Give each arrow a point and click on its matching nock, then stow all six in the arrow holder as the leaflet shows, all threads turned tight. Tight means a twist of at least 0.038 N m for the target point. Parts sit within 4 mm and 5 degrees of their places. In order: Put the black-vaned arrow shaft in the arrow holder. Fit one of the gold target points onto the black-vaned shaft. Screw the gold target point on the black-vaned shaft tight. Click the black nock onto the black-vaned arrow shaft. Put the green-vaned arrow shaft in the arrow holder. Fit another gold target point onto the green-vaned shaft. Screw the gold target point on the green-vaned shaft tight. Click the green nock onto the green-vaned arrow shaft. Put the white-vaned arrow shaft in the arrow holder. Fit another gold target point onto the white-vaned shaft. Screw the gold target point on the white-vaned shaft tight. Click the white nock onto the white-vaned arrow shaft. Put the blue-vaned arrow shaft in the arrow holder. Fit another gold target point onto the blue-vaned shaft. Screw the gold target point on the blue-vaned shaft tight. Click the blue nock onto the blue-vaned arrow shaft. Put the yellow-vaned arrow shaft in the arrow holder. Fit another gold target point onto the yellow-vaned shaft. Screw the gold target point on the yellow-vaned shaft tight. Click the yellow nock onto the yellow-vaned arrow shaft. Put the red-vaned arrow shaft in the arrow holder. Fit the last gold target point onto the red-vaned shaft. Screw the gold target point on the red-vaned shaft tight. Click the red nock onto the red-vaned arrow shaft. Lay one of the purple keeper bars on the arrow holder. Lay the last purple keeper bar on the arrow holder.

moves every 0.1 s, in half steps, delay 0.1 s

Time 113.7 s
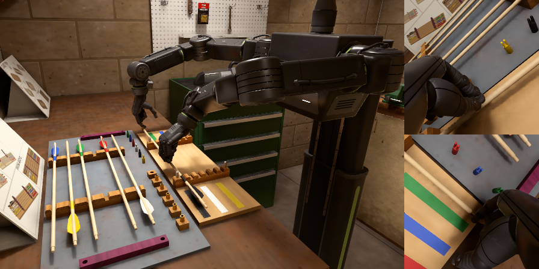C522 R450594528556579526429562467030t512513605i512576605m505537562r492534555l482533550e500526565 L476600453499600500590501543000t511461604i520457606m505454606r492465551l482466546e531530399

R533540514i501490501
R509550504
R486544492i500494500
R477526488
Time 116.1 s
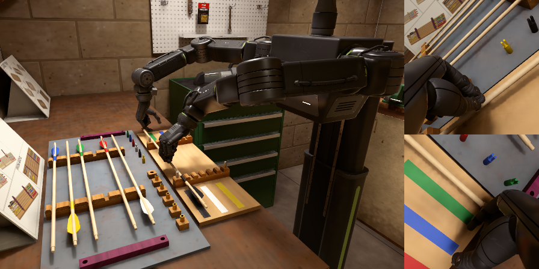C522 R452601529556579526429561467022t512513605i513558605m505537562r492534555l482533550e501528566 L477600453499600500590501543000t511460604i520457606m505454606r492465551l482466546e530531399

R471488485i499511500
R470488483i499513500
R473486485i499516501
R486476492i499518501
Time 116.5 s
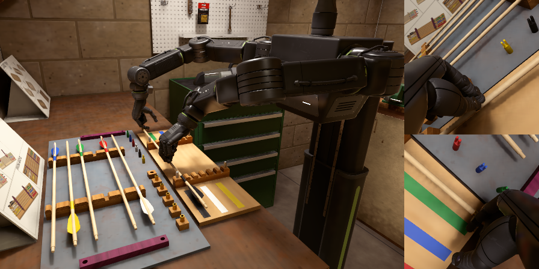C522 R448599528556579526429562467020t512513605i514556604m505537562r492534555l482533550e499528564 L477600453499600500590501543000t511460604i520457606m505454606r492465551l482466546e531531399

R504466501i499518500e508480509
R509468504i499516499e511482514
Re508490511 L504530497
R502492500i500496501
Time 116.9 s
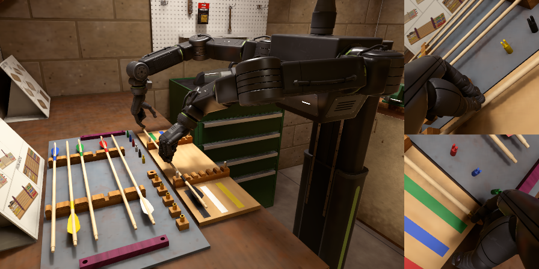C522 R448594528556579526429562467030t512513605i512575605m505537562r492534555l482533550e499526564 L476600453499600500590501543000t511461604i520457606m505454606r492465551l482466546e531531399

Ri500490501
hold
Ri500494500
R502502498i500498500
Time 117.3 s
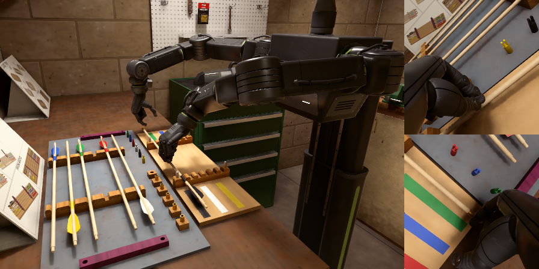C522 R448593528556579526429562467026t512513605i512567606m505537562r492534555l482533550e500525565 L476600453499600500590501543000t511461604i520457606m505454606r492465551l482466546e531530399

R515504505
R531510512
R538526517
R534542516
